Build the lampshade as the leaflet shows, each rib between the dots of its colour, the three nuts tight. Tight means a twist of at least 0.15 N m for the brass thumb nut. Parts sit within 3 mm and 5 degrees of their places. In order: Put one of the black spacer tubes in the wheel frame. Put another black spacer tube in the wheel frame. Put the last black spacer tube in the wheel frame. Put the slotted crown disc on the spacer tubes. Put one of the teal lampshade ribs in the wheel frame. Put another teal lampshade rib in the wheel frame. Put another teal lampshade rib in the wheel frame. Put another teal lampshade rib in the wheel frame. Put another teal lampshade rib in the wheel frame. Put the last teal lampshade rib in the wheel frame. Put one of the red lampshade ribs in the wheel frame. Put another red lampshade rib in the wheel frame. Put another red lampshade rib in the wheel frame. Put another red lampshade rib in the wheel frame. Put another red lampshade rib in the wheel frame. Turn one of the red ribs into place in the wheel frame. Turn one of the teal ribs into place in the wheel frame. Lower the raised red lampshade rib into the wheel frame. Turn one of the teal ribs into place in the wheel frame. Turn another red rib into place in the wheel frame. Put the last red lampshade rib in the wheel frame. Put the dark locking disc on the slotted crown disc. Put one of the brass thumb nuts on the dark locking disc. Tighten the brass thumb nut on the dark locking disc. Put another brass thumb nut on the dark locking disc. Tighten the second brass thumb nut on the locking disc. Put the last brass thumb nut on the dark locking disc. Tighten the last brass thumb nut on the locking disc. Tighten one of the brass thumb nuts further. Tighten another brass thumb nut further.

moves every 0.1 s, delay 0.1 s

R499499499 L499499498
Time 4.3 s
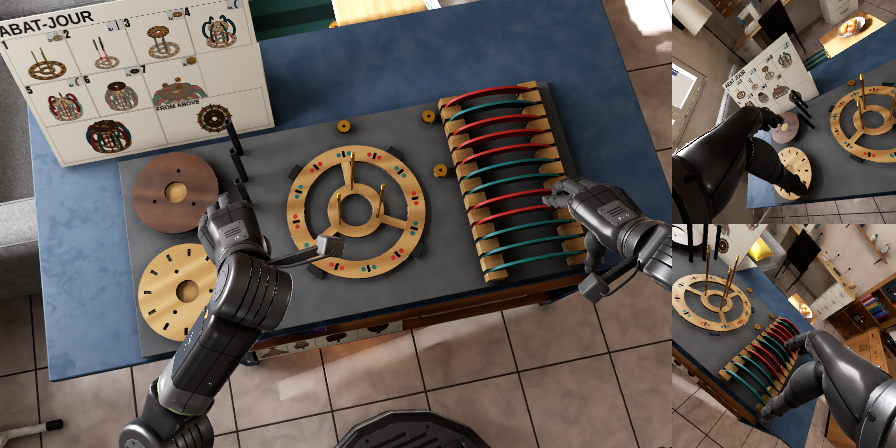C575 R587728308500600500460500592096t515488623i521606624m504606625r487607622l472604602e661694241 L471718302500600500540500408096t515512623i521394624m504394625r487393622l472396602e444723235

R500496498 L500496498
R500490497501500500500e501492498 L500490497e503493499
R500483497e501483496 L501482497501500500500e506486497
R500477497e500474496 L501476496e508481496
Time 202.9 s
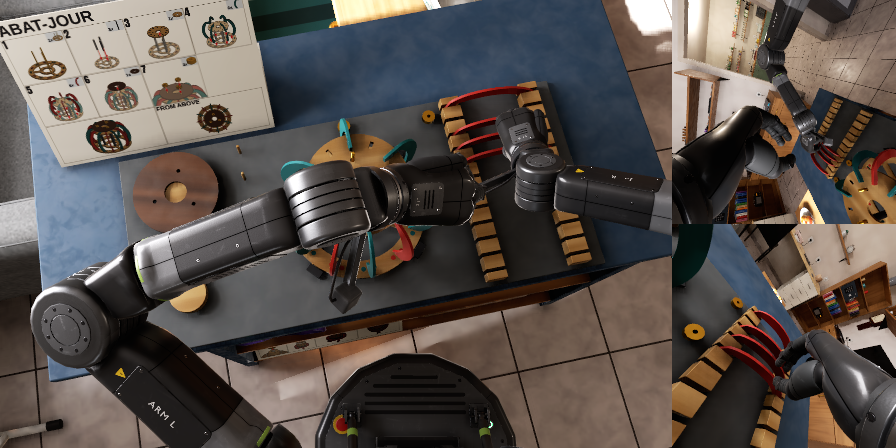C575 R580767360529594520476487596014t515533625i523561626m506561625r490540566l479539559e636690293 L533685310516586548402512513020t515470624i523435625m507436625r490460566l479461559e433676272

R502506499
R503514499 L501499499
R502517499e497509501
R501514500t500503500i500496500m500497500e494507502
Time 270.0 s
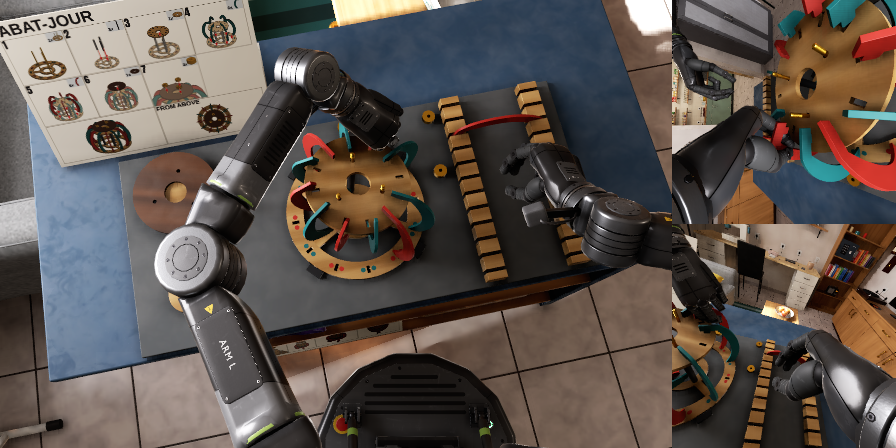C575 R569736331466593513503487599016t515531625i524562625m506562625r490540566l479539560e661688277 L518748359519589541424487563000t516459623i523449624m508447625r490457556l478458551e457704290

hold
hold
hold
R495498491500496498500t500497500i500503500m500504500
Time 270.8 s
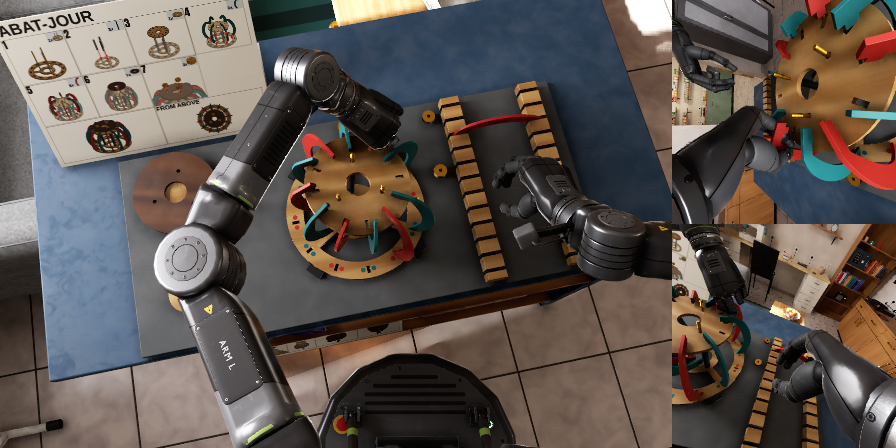C575 R564734321473596508486488598022t515528625i524565625m506566625r490540566l479539560e658684280 L518748359519589541424487563000t516459623i523449624m508447625r490457556l478458551e457704290

R478494461499484489500
R478495460499483489500
R477494461499483489500
R474495463500484490500e469479516
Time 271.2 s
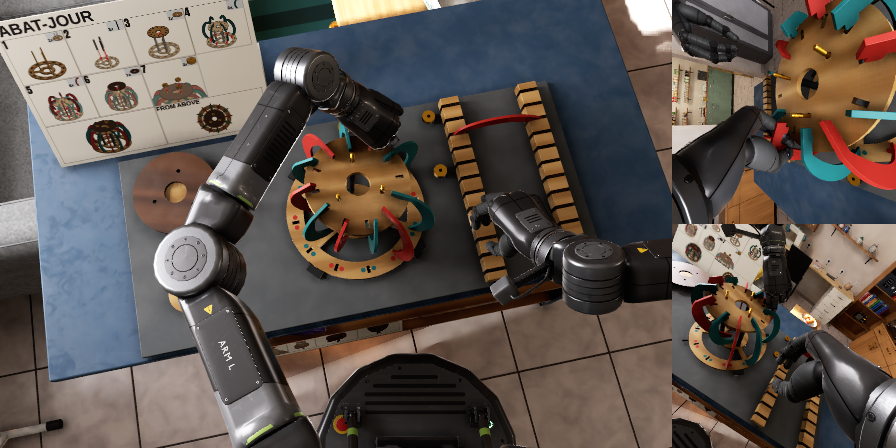C575 R555732304488599502461493592022t515528625i524565625m506566625r490540566l479539560e650678285 L518748359519589541424487563000t516459623i523449624m508447625r490457556l478458551e457704290

R470496467501485490500e460480518
R464498474502487490500e451484520
R459500482503489491500e444489519
R457502491505492494500e445492515
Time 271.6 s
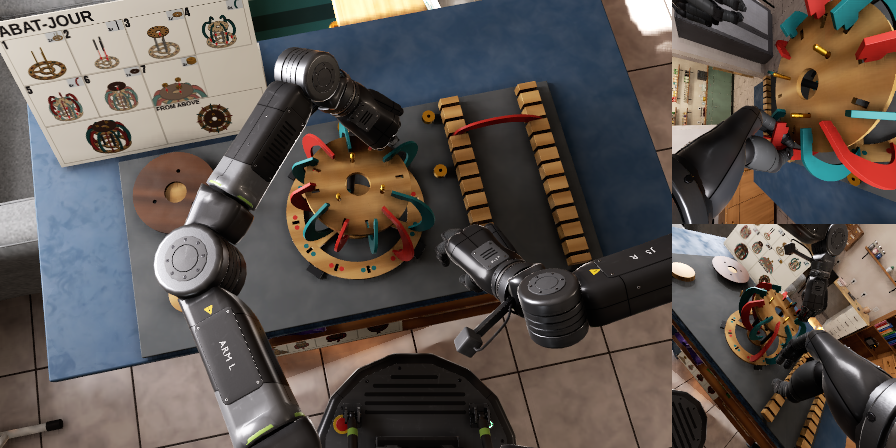C575 R541732294501600504444497583022t515528625i524565625m506566625r490540566l479539560e630671293 L518748359519589541424487563000t516459623i523449624m508447625r490457556l478458551e457704290

R456504498506494495500e445495511
R457504503506496496500
R457505505506497496500 Lt501482493i500501500m497512494
R458505506507498497500
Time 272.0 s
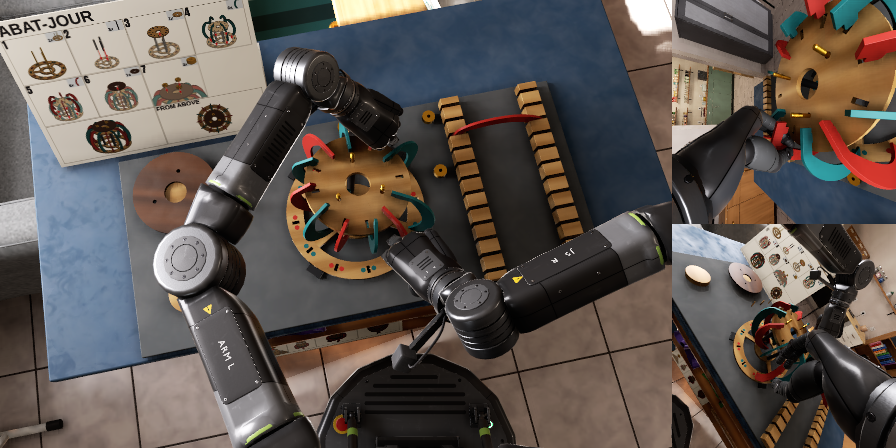C575 R523734295508599512438495578022t515528625i524565625m506566625r490540566l479539560e607670297 L518748359519589541423487563000t516459623i523449625m508447625r490457556l478458551e457704290

R457505506507497497500e454510500
R457505506507497497500e457522500 Lm499511494
R458505505507497497500e459531499 Le500497501
R458505506507497497500e460533496
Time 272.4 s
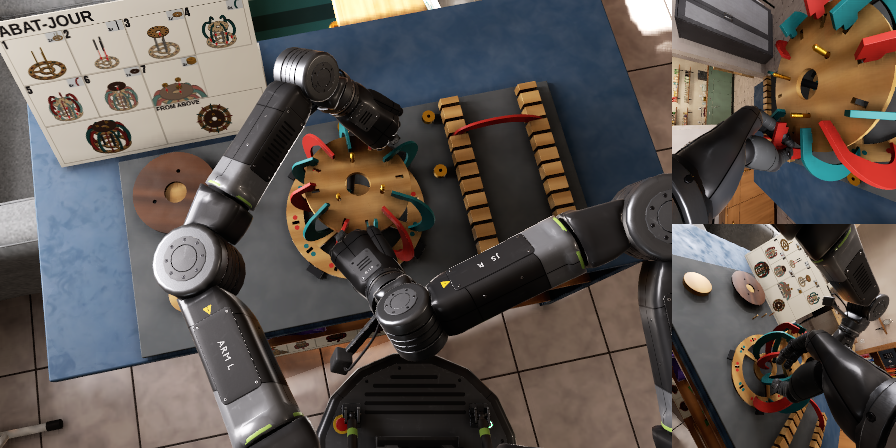C575 R505737298513597522435492575022t515528625i524565625m506566625r490540566l479539560e588678297 L518749359519589541424487563000t516459623i523449625m507446625r490457556l478458551e457704290

R459505507507497497500e462534493
R464511509506498498500e468536492
R469516513506498498500e474537491
R477520516505498498500e481537491
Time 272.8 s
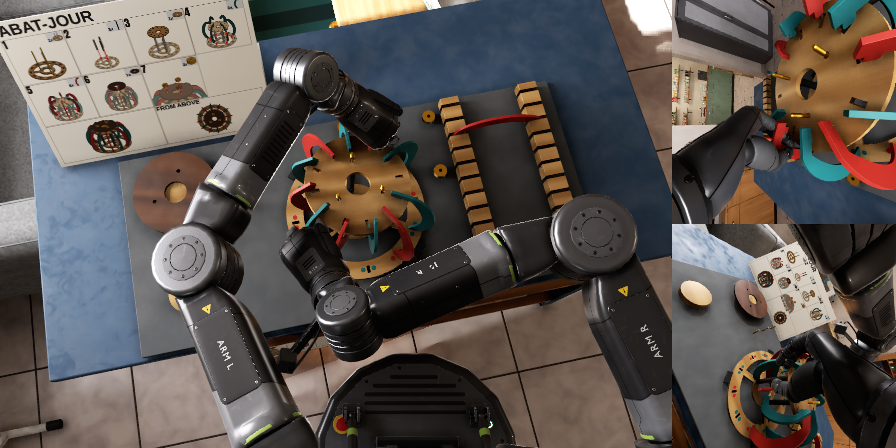C575 R489741303516594530432489572022t515528625i524565625m506566625r490540566l479539560e574691293 L518748359519589541423487563000t516459623i524449625m507446625r490457556l478458551e457703290

R483522517504498499500e489537492
R489519515503499500500e494532493
R493514510503499500500e496524494
R497507505e497515496
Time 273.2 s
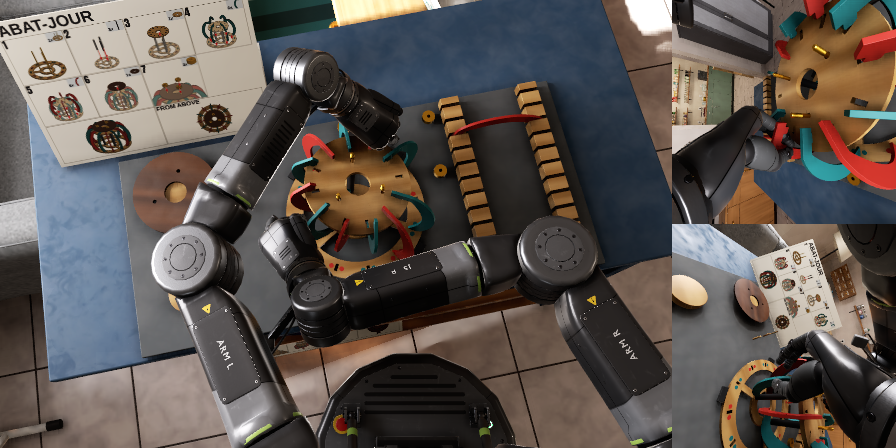C575 R483749309518592534430487570022t515528625i524565625m506566625r490540566l479539560e570704290 L518748359519589541423487563000t516459623i524449625m507446625r490457556l478458551e457703290

R500502501501500500500
hold
hold
hold
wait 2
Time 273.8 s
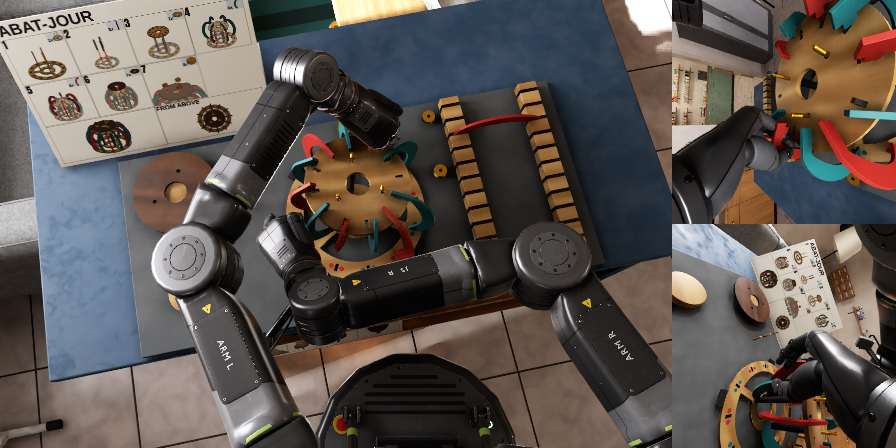C575 R483750310518592535430487570022t515528625i524565625m506566625r490540566l479539560e570706290 L518748359519589541423487563000t516459623i524449625m507446625r490457556l478458551e457703290

R504501502502500498500
R507504505504500496500e501506499
R509505507505500495500e501510498
R509506506505500495500e501510498
R508505505505500495500e501508498
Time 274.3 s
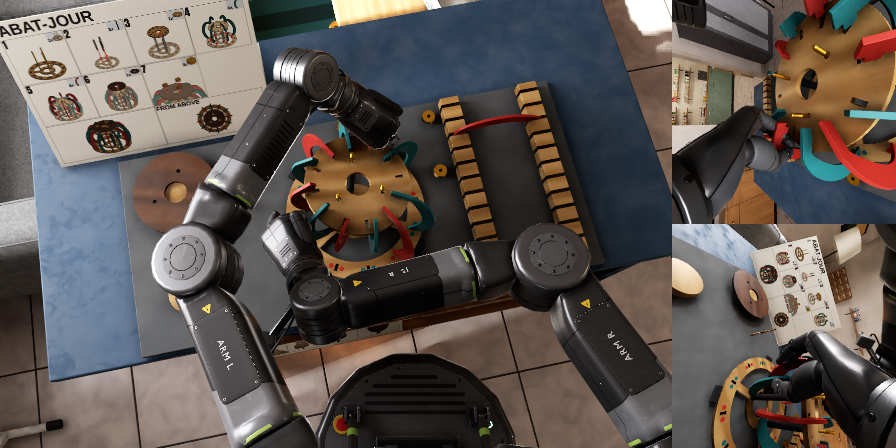C575 R485752313523589540429487570022t515528625i524565625m506566625r490540566l479539560e571709289 L518748359519589541423487563000t516459623i524449625m507446625r490457556l478458551e457703290

R507505504504500495500e501508498 Lt500483493i500502499
R506504504504500496500e501508498
R506505504503500497500e501508498
R505503502502500498500e501505499
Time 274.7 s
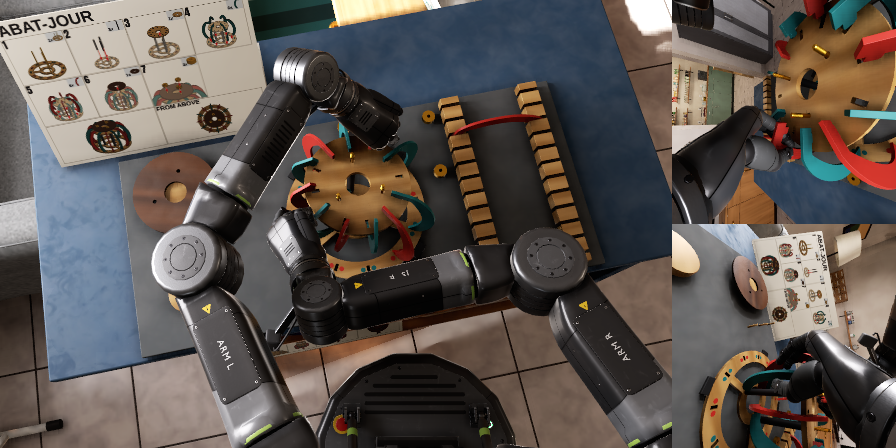C575 R488754315528585545428487569022t515528625i524565625m506566625r490540566l479539560e571712289 L518748359519589541423487563000t516459623i524450624m507446625r490457556l478458551e457703290

Rt500504500i500497500m500497500e501503500
Rt500506500i500495500m500495500
R501499500t500506500i500495500e500507498
Rt500505500i500495500m500495500e501509497
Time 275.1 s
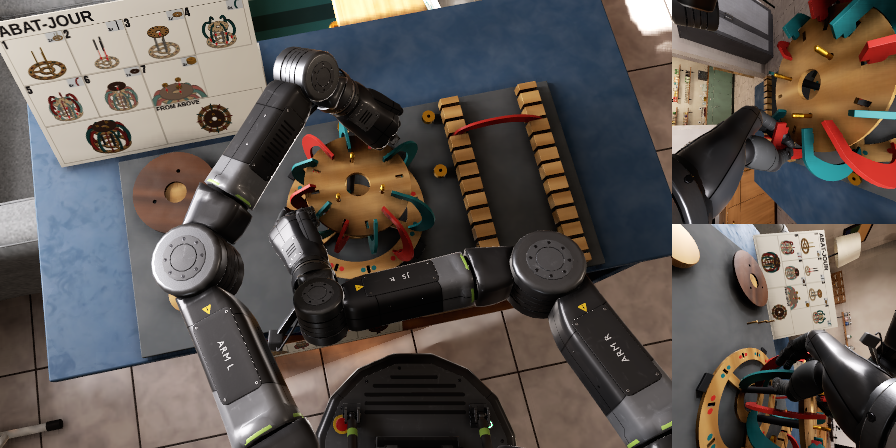C575 R489754315529584546428488568014t515533625i524561625m506562625r490540566l479539559e571713288 L518748359519589541423487563000t516459623i524450624m507446625r490457556l478458551e457703290

Rt500505500i500495500m500495500
Rt500505500i500495500m500495500
Rt500505500i500494500m500495500e500504498
Rt500501500i500494500m500495500
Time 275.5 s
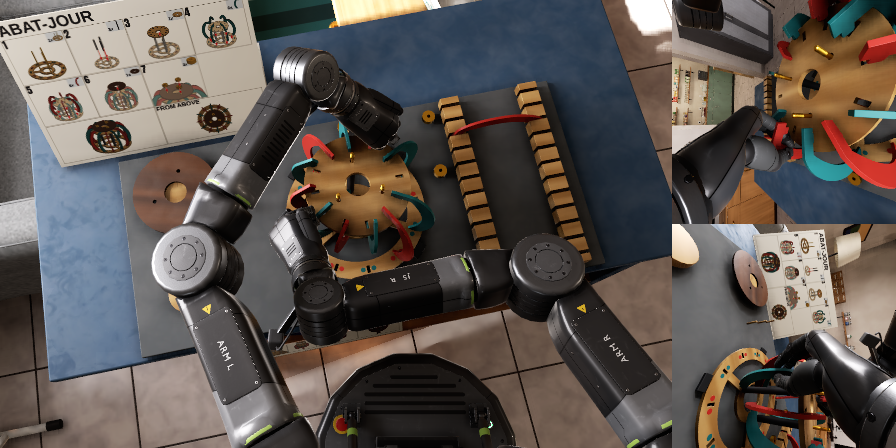C575 R489754316529584546428488568003t515538625i524556626m506556625r490540566l479539559e571715287 L518748359519589541423487563000t516459623i524450624m507446625r490457556l478458551e457703290

Ri499500499m500497500
Rt501510497i499496498m500498498r500500499
Rt502518494i498494497m500496497r500500497l501500498
Rt502521492i498491497m499493496
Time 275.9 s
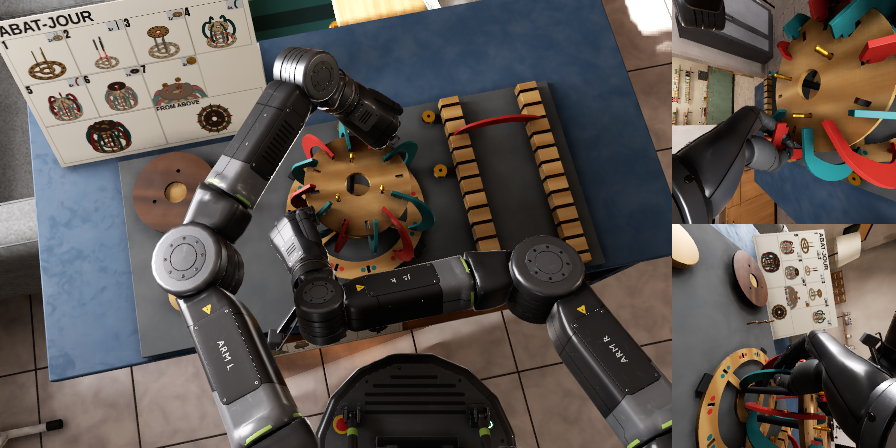C575 R489754316529584546428488569001t515538625i524554626m506555625r490540565l479539559e571716287 L518748359519589541423487563000t516459623i524450624m507446625r490457556l478458551e457703290

Rm499492496r500500497l501500497
Rr500500497
Rt502518493i498490496l501500497
Rr500500497 L500500498
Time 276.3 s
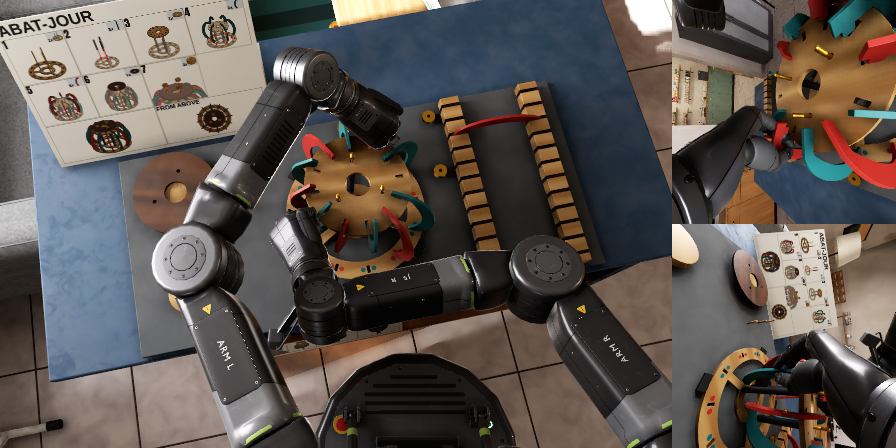C575 R489755316529584546428488569000t515540625i524554626m506555625r490540562l479539556e571716287 L518748359519589541424487563000t516459623i524450624m507446625r490457556l478458551e457703290

hold
Rr500501497l500500498 L500499498
L500498498
R500498498
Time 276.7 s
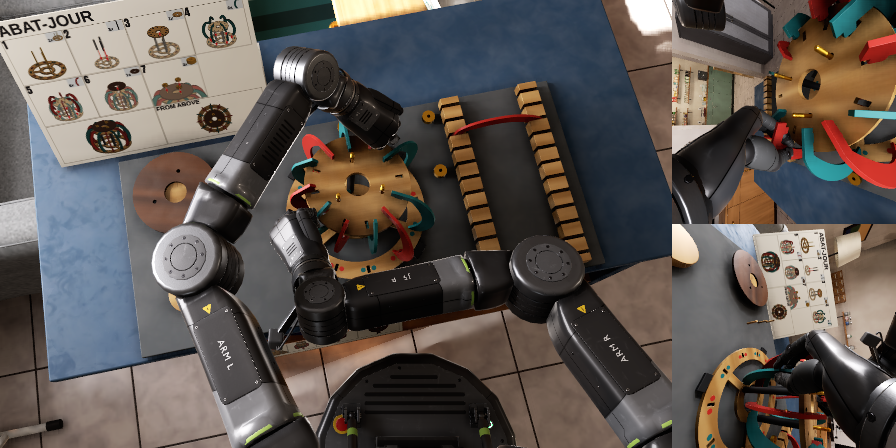C575 R489755316529584546428488569000t515540625i524554626m506555625r490540558l479539553e571716287 L518748359519589541424487563000t516459623i524449624m507446625r490457556l478458551e457702290

R499496498r500501498l500501499 L500497498
R499495497500500501500 L500497498
R499492497497500504500 L500496498
R499490497493500507500r499501499l500501499 L501496498
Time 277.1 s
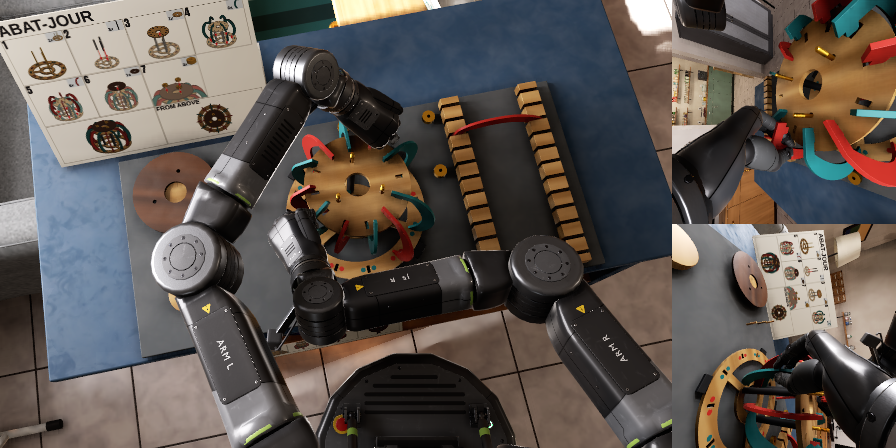C575 R488754315528584545428487569000t515540625i524554626m506555625r490541557l479540552e571716287 L517747359519589541424487563000t516459623i524449625m507446625r490457556l478458551e457702290

R499489497492500509500 L501496499
R499490497491500509500e508496506 L502495500
R499492498491501508500e507490507 L502494500t499486494i499500500m498510495
R499493499491502508500e507487507 L502493500
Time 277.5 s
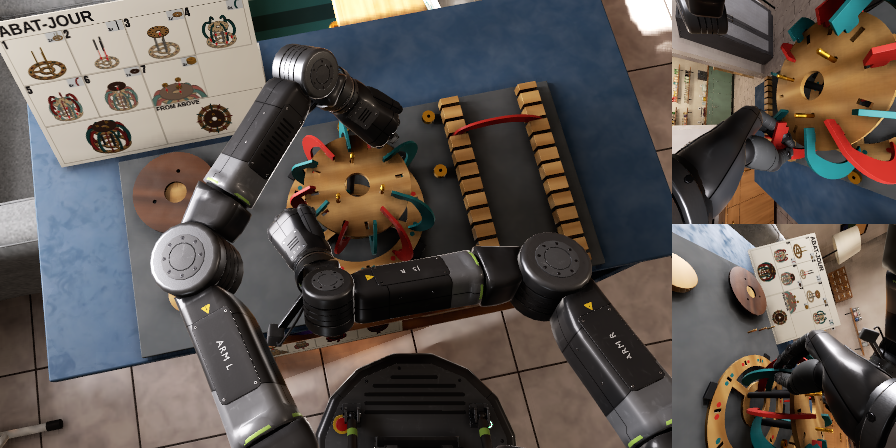C575 R487750314518592535430487570000t515540625i524554626m506555625r490542556l478541551e575714290 L517746359519589541424487563000t516459623i524449625m507446625r490457556l478458551e457702290

R500495499491503508500e507488506 L501493500
R500495499492502507500e507489506 L501495500t500486494i500503499m499509496
R500497499494501505500e504493504 L501496500
hold
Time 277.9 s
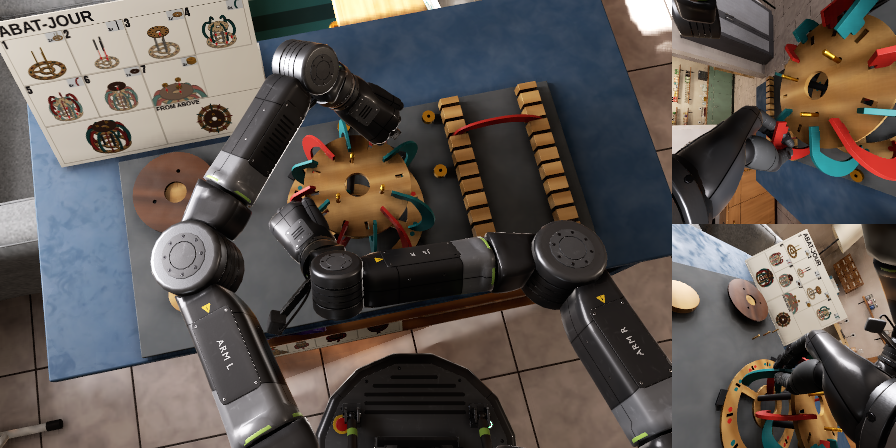C575 R486749313509597523433489574000t515540625i524554626m506555625r490542556l478541551e578710292 L517744359519589541424487563000t515458623i524448625m505446625r490457556l478458551e457701291

hold
hold
hold
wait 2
L499489498498495500500
